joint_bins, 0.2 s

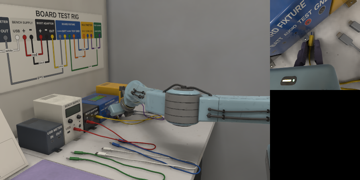R joints -30 88 -82 79 -59 -49 -19, 794 -109 16, 63 -33 -70, -46 -89 0, 21. Torso joints 464. Base. Camera 279 797 393, 42 -88 -24, -90 -43 0

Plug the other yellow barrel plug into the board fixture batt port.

129 129 126 120 111 132 151 74 128 128 128 128
